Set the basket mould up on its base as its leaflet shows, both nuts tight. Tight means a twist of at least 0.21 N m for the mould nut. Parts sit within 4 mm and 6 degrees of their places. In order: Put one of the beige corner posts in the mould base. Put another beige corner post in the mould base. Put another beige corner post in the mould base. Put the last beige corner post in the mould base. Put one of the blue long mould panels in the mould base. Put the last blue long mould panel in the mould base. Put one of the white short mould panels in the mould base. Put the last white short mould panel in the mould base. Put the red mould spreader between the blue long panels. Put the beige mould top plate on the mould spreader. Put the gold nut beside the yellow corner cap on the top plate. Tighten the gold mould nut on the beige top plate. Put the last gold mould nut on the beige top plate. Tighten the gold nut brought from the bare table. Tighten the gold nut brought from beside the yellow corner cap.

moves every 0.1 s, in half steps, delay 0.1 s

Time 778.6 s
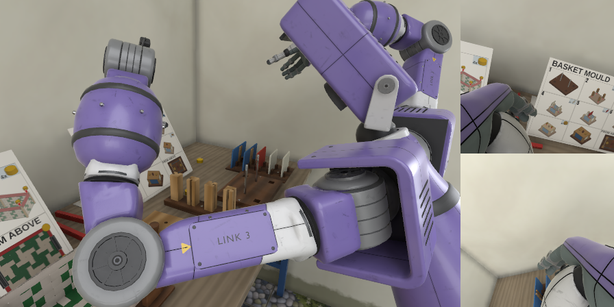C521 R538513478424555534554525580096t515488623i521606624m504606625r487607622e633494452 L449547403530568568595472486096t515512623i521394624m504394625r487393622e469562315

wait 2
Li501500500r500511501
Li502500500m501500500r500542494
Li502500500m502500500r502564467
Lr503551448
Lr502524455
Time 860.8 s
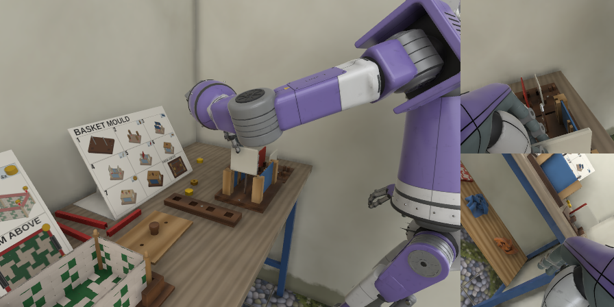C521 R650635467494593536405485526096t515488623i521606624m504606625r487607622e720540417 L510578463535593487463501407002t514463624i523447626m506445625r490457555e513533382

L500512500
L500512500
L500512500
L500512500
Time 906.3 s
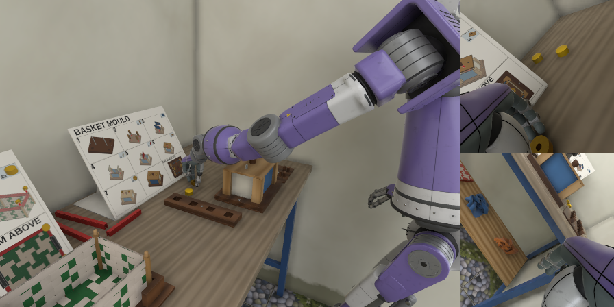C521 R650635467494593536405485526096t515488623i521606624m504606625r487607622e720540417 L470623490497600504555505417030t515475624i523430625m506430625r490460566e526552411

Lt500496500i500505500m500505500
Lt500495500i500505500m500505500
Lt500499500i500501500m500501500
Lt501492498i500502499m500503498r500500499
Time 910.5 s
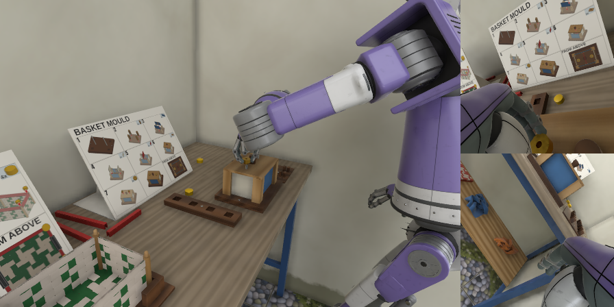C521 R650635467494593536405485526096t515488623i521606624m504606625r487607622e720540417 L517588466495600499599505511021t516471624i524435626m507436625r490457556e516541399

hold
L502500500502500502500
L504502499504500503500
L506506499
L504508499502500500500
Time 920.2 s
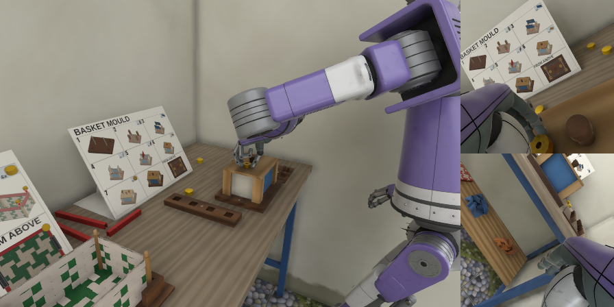C521 R650635467494593536405484526096t515488623i521606624m504606625r487607622e720540417 L518593466491599503593510464021t516472624i524435625m506437624r490459558e511531389

L498498500500586500500t501481494r500499498
L498496500500586500500
L498496500502586500500
L500498500500586498500e502452447
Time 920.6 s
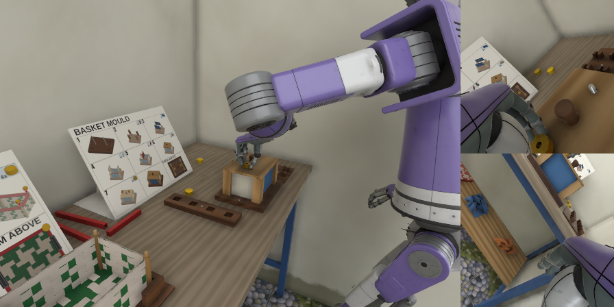C521 R650635467494593536405485526096t515488623i521606624m504606625r487607622e720540417 L517592466494600507556510417021t516472624i524435625m506437624r490458556e511522373

L500498498500582498500
L500496500500576498500
L500496500502560498500e494464501
L500496500502546498500
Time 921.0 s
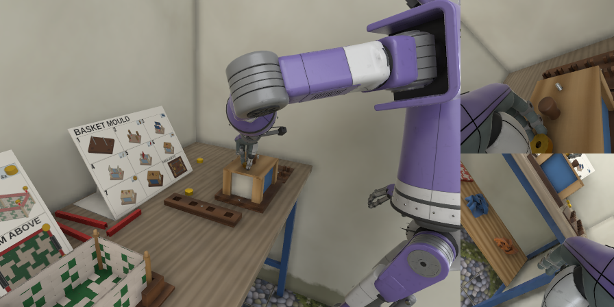C521 R650635467495593536405485526096t515488623i521606624m504606625r487607622e720540417 L517592465499600509507509401021t515471624i524435625m506436624r490458556e510514370

L500496500502540500500
L500496500500540500500
L498496500500540500500e497492516
L500496500500542500500i498511497m500508498r500499499
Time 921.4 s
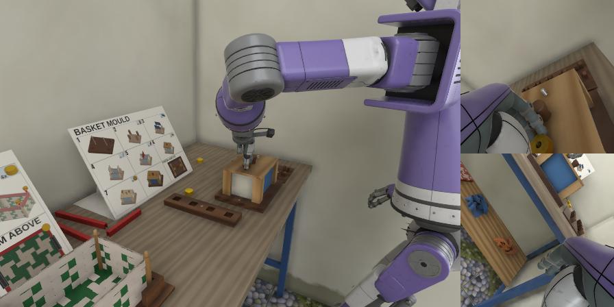C521 R650635467494593536405485526096t515488623i521606624m504606625r487607622e720540417 L517592466501600510483510402021t516471624i524435625m506436624r490458556e509510373

L500496500500544500500e501530504
L500498500500548500500
L500498500500560500500
L500496500500576500500
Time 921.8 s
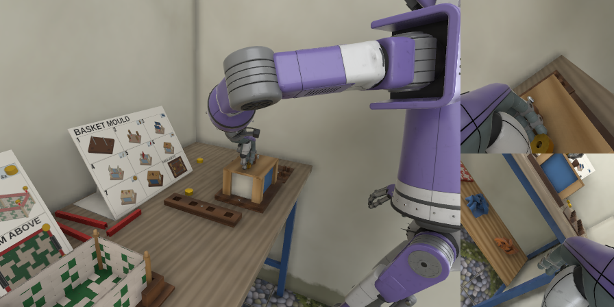C521 R650635467495593536405485526096t515488623i521606624m504606625r487607622e720540417 L517592466504600509453510412021t516471624i524434625m506436625r490457555e509514375

L500498500500584498500
L500498500500586498500
L502496500500586500500e502512590
L502496500500586502500
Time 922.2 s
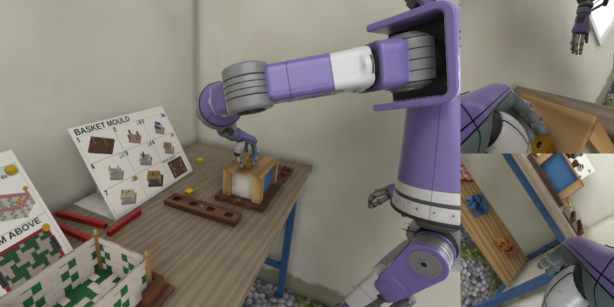C521 R650635467495593536405485526096t515488623i521606624m504606625r487607622e720540417 L517592466509599506412511453021t515471624i524435625m506436625r490457555e508520388

L500496500498586502500
L500498500498586500500e517504597
L500498500498584500500
L500498498498584502500e523490586
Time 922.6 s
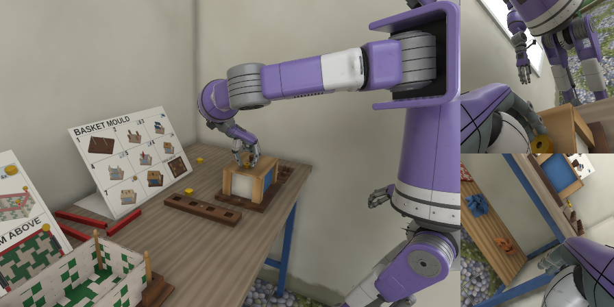C521 R650635467495593536405485526096t515488623i521606624m504606625r487607622e720540417 L517592466511599499402511519021t515471624i524435625m506436625r490457555e511522412

L500500498498572502500
L500500498498554500500
L500500498500530500500
hold
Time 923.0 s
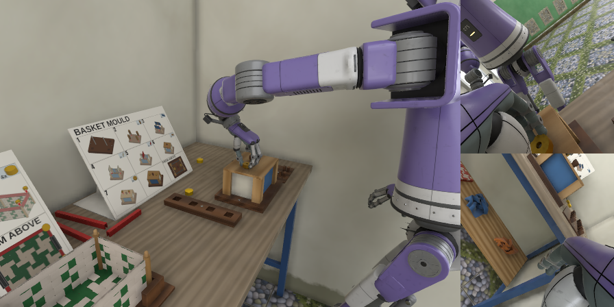C521 R650635467494593536405485526096t515488623i521606624m504606625r487607622e720540417 L518592466509599495417511554021t515471624i524435625m506436625r490457555e515521421

hold
L498498498t502486496i498509497m500507497
L498496498t501494499i499503499m500503499
L498492498t500501500i500499500m500499500
L498486498t500501500
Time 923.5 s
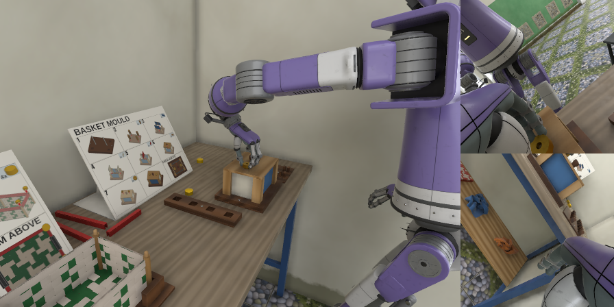C521 R650635467494593536405485526096t515488623i521606624m504606625r487607622e720540417 L518592466509599495418510556023t515473624i524434625m506435626r490457555e515521422

L498482498500482500500t500501500i500498500m500498500
L500482500500462500500t500501500i500497500m500498500
L500488498500430500500t500504500i500496500m500495500r500500501e477490439
L500494498500406500500t500503500i500497500m500495500r500502505e472490409
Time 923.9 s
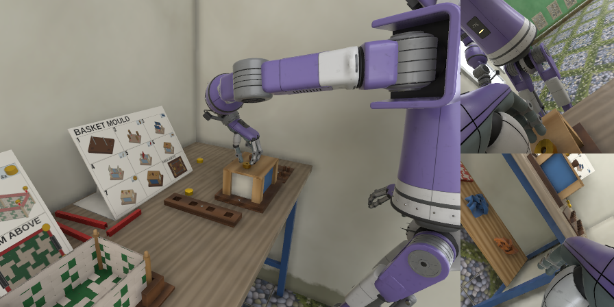C521 R650635467494593536405485526096t515488623i521606624m504606625r487607622e720540417 L518589466509599497406510534028t514475624i524431625m506432626r490457556e512519415

L498496498500390500500i500498500r500501505
L501500496500388498500t501501500r500501505
L500500498502388500500r500501505e489486376
L500500498502388500500r500501505
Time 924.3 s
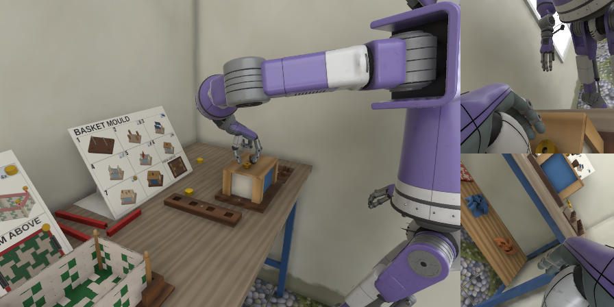C521 R650635467494593536405485526096t515488623i521606624m504606625r487607622e720540417 L517588466509600503406510467033t515477624i524429625m506429626r490458561e508518398

L500498498502392500500r500501504
L503502496502394500500e508470412
L502500498502414498500
L504498501504440499500
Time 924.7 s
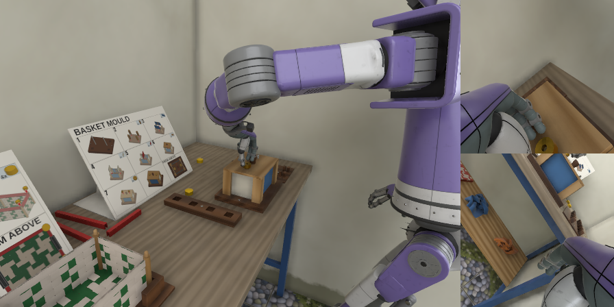C521 R650635467494593536405484526096t515488623i521606624m504606625r487607622e720540417 L517589465504600508458509410033t515477624i524429625m506429626r490460566e509512374

L502500500502456500500e501474486
L502498500502460500500
L502498500500460498500
L504500499500458498500
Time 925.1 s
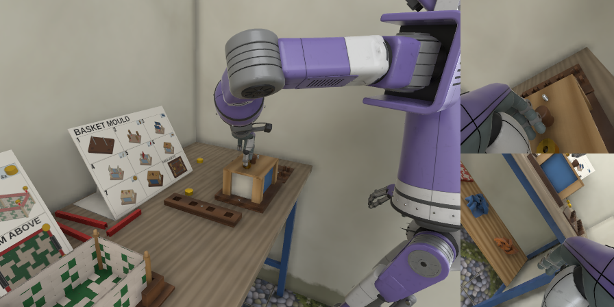C521 R650635467494593536405485526096t515488623i521606624m504606625r487607622e720540417 L517588465501600510487510401033t515477624i524429625m506429626r490460566e509508372

L502500500500452500500
L500500502500446502500
L498498502500444502500
L500500502502438500500e500522512
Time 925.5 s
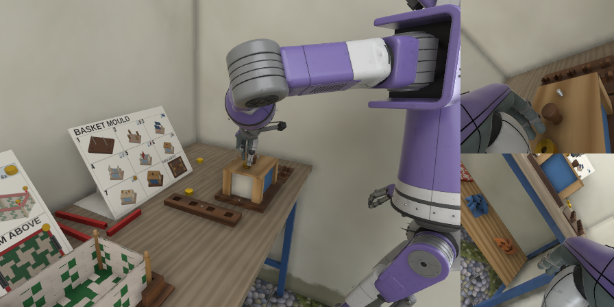C521 R650635467494593536405485526096t515488623i521606624m504606625r487607622e720540417 L518589465498600509522509403033t515477624i524429625m506429626r490460566e510513369

L500500502502416500500
L501498504502398500500
L501498504502388500500e492544596
L501502504500388502500
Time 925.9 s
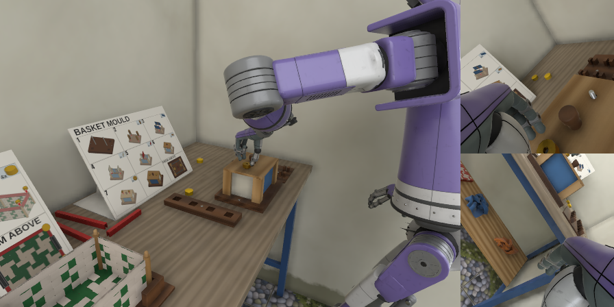C521 R650635467495593536405485526096t515488623i521606624m504606625r487607622e720540417 L518588466493600507571510430033t515477624i524429625m506429626r490460566e510518376

L502510502498388502500
L502518500498400502500e518552609
L502522500498424502500e520538579
L502520500498452500500e515526550
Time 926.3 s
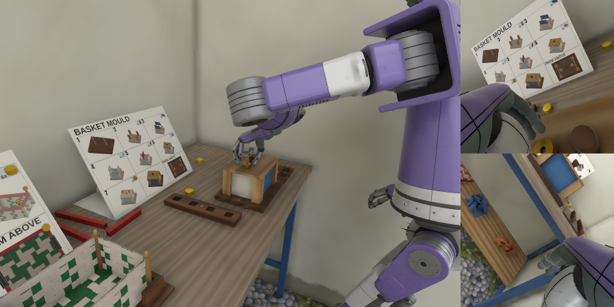C521 R650635467495593536405485526096t515488623i521606624m504606625r487607622e720540417 L517591466489599500599511501033t515477624i524429625m506429626r490460566e512530402

L500510500498476500500
hold
hold
L502502500
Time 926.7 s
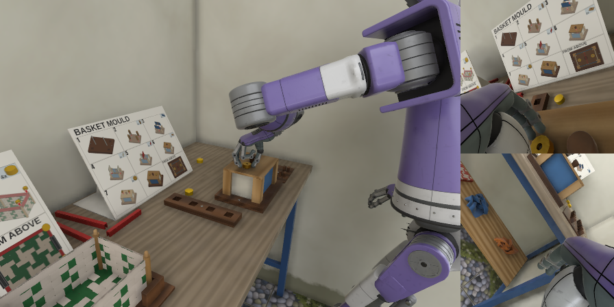C521 R650635467494593536405485526096t515488623i521606624m504606625r487607622e720540417 L517592466490599499599511512033t515477624i524429625m506429626r490460566e513532405

Lt500496500i500504500m500505500
Li500505500m500506500
Lt500496500i500505500
Lt500496500i500505500m500506499
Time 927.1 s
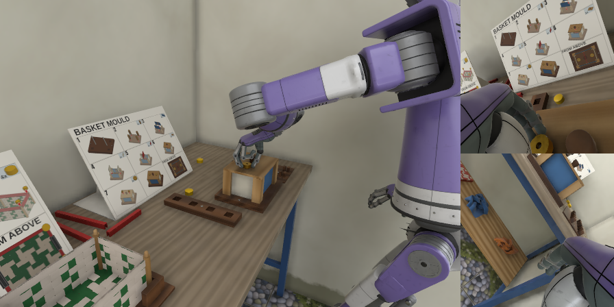C521 R650635467494593536405485526096t515488623i521606624m504606625r487607622e720540417 L518593466490599498599510511026t515474624i524433625m506434626r490460566e513532405

Lt500501500i500505500m500506499
Lt500498499i499501499m500502499
L500500500t501490497i499504498m500504498r500500498
Lt501481495i498507498m500506497r500500497
L500500500500504500500t501480495i499509498m499508497
L500498500500516500500m499509497r500500497
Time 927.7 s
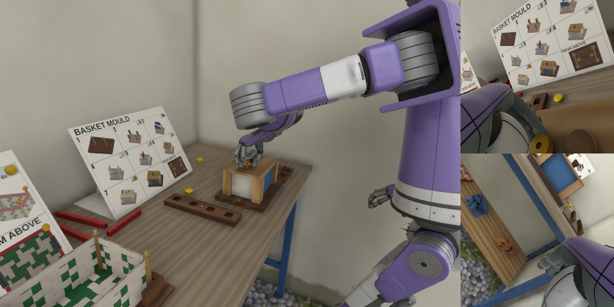C521 R650635467494593536405485526096t515488623i521606624m504606625r487607622e720540417 L518593466490599498599510510022t515472624i524435625m506436625r490460563e513532404

L498498500500532500500i499510497r500500497
L498498500500550500500
L498498500500564500500r500499497
L498498500500576500500e486462424
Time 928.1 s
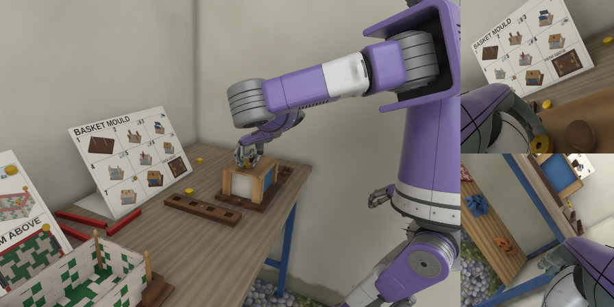C521 R650635467494593536405484526096t515488623i521606624m504606625r487607622e720540417 L518593466490599501597510479021t515472624i524435625m505437625r490459560e511528396

L498498498502584500500
L498498498502586500500t501481494r500499497
L500498498500586498500
L500496500500588498500e503458431
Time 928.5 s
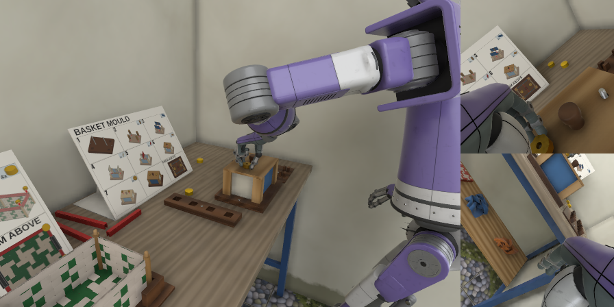C521 R650635467494593536405485526096t515488623i521606624m504606625r487607622e720540417 L518593466493600507569510428021t515472624i524435625m505437625r490458557e510521379

L498498500500586498500
L500498498500588498500
L500498498500576498500
L500496500502550498500
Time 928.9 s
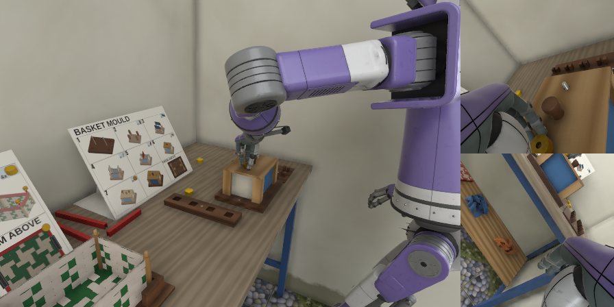C521 R650635467494593536405485526096t515488623i521606624m504606625r487607622e720540417 L517593466498600509517509402021t515471624i524435625m505436625r490458556e510513371

L500496500502530500500
L502496500500522500500e495474513
L502498500500522500500
L502498500500520498500
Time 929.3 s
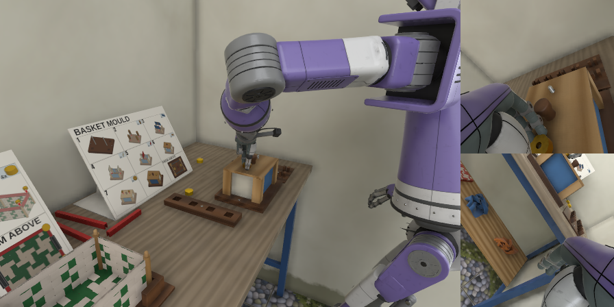C521 R650635467494593536405484526096t515488623i521606624m504606625r487607622e720540417 L517592466500599510498510401021t515472624i524435625m505436625r490458556e509508373

L502498500500520498500
L504498499498520500500e494460533
L502496500500522502500
L500498500500524502500
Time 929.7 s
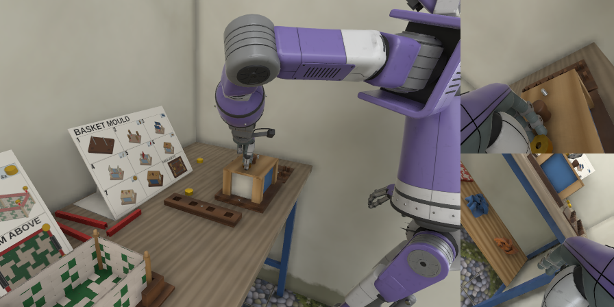C521 R650635467495593536405485526096t515488623i521606624m504606625r487607622e720540417 L517592466501599510483510402021t515472624i524435625m505436625r490458556e508501380

L498498500500530500500
L500498498500534498500
L500496500500536498500
L500498500500536500500
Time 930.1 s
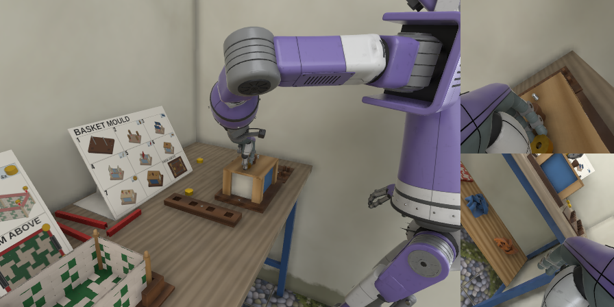C521 R650635467494593536405485526096t515488623i521606624m504606625r487607622e720540417 L517592466504599509462510408021t515472624i524435625m505437625r490458556e508509377

L500498500500552500500
L500496500500572500500e495522548
L500498500500586500500
L500496500500588500500
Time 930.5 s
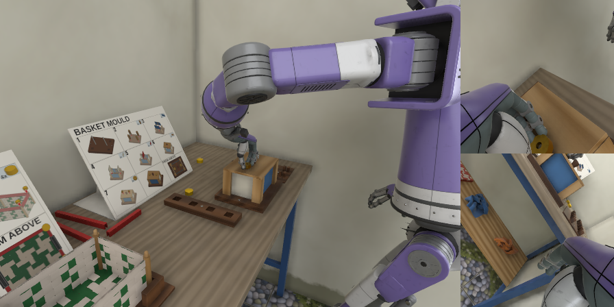C521 R650635467495593536405485526096t515488623i521606624m504606625r487607622e720540417 L517592466508599507426510434021t515472624i524435625m505437625r490458556e508514385

L500496500500588500500e502512588
L500496500500586500500
L500496500500586500500
L500496500498586502500i498511496m501508496r500499500e519506593
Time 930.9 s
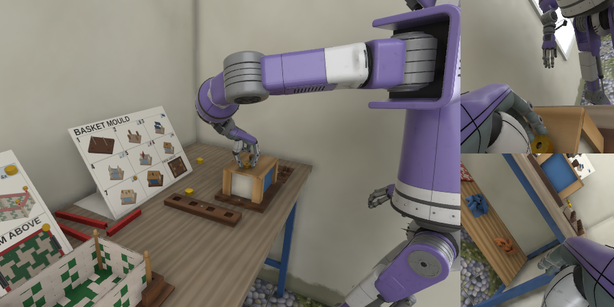C521 R650635467495593536405485526096t515488623i521606624m504606625r487607622e720540417 L517592466511599502401511489021t515472624i524435625m505437625r490458556e509517404

L500498500498584502500
L500498500498584502500
L500498498500572500500e524498568
L500500498500554500500
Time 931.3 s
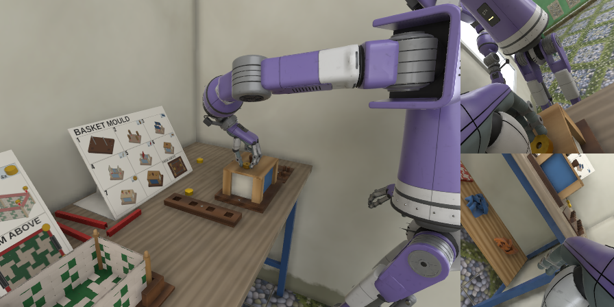C521 R650635467495593536405485526096t515488623i521606624m504606625r487607622e720540417 L518593466510599496411510544021t515472624i524435625m506436625r490457556e514518420

L500500498498532500500
hold
L498498498
hold
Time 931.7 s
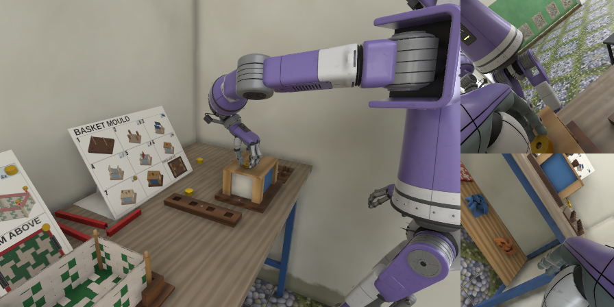C521 R650635467494593536405485526096t515488623i521606624m504606625r487607622e720540417 L518593466509599494418511557021t515472624i524435625m506436625r490457556e515518424

Lt501485496i498508498m500507498
Lt501494499i499503499m500503499
L500496498t500501500i500499500m500499500
L500492498t500501500
L498486498502498500500t500501500i500498500m500498500
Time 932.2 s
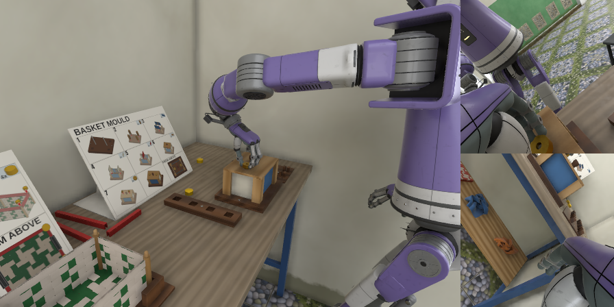C521 R650635467494593536405485526096t515488623i521606624m504606625r487607622e720540417 L518592466509599494418511557024t514474624i524434625m506435626r490457556e515518424

L498482500502484500500t500501500i500498500m500498500
L500482500500464500500t501503500i500496500m500496500
L500488498500434500500m500496500r500501501e476490443
L500494498500408500500m500497500r500501505e469490413
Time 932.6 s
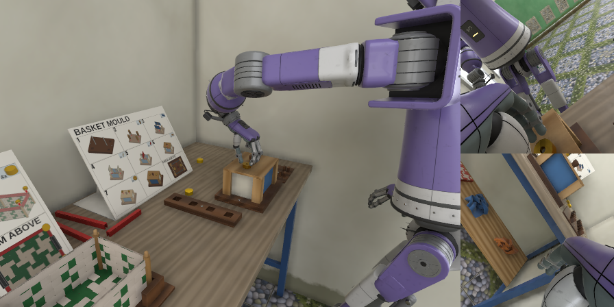C521 R650635467494593536405485526096t515488623i521606624m504606625r487607622e720540417 L518589466509599496410510542029t515476624i524431625m506432626r490457556e512516417

L498498498500392500500i500499500r500503507
L499500496500386500500r500502507e476492378
L501498496502386500500r500501505
L502498498502386498500i500499500e494480379
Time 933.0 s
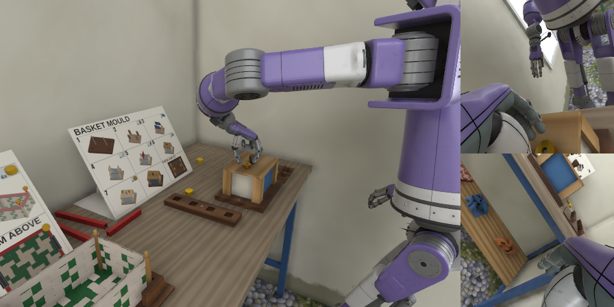C521 R650635467494593536405484526096t515488623i521606624m504606625r487607622e720540417 L517589466509600502405509470033t515477624i524430625m506430626r490460564e507514393

L502500498502392498500
L500500498502400500500r500500501
L502498500502418500500
L504498501502444498500e503472472
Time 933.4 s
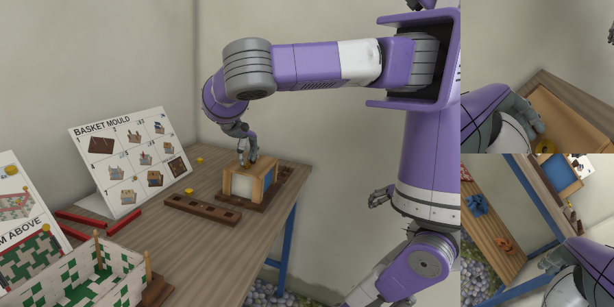C521 R650635467494593536405485526096t515488623i521606624m504606625r487607622e720540417 L517589465504600508450509414033t515477624i524429625m506430626r490460566e508509376

L502500500502460498500
L500500500500466500500
L500498500500468500500e500474498
L502498500500470500500
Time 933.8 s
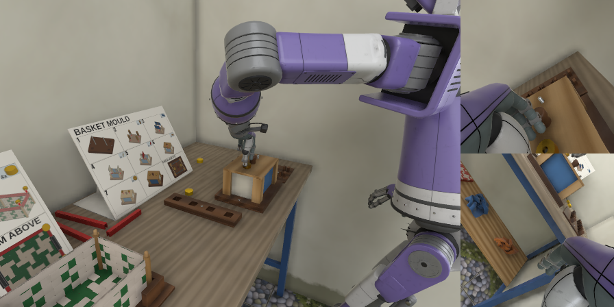C521 R650635467494593536405485526096t515488623i521606624m504606625r487607622e720540417 L517588465502600510477510403033t515477624i524429625m506430626r490460566e508503375

L504500499500468500500
L504502501500462500500
L500502500500450500500
L498500502500444500500
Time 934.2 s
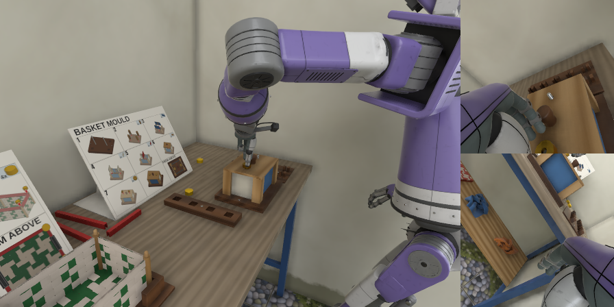C521 R650635467494593536405485526096t515488623i521606624m504606625r487607622e720540417 L518589465500600510497510401033t515477624i524429625m506430626r490460566e509506373

L498498502502442500500
L500498502502426502500e498528520
L500498502502404502500
L501498504502392500500
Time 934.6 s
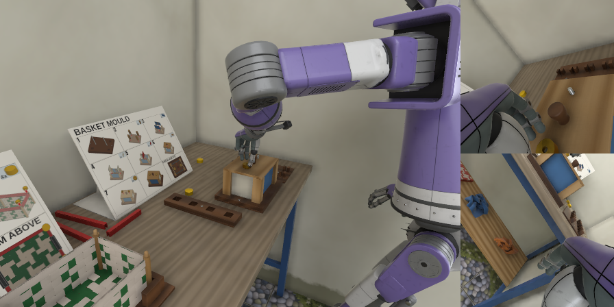C521 R650635467494593536405484526096t515488623i521606624m504606625r487607622e720540417 L518588465495600508547510412033t515477624i524429625m506430626r490460566e509515375

L501502504500388500500e494542609
L502506502500390502500
L502514502498390502500e513546625
L502522500498410500500e518544599
